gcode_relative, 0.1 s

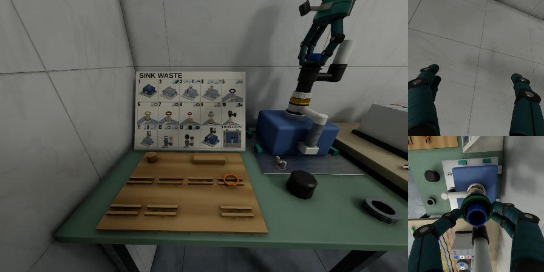R 454 -554 289, 1 2 -100, 88 -48 0, 54, tips 0 -36 145, 12 36 147, -12 35 147. L 357 34 901, 91 40 -10, 0 -23 -97, 126, tips 0 75 145, 12 -74 147, -12 -74 147. Base. Head -27 29. Camera 186 -42 283, 78 -40 -48, -46 -89 0

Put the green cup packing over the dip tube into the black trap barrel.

T1 G91 G1 X0.0 Y-0.1 Z-1.6 A0.0 B0.0 C0.0 S39.5
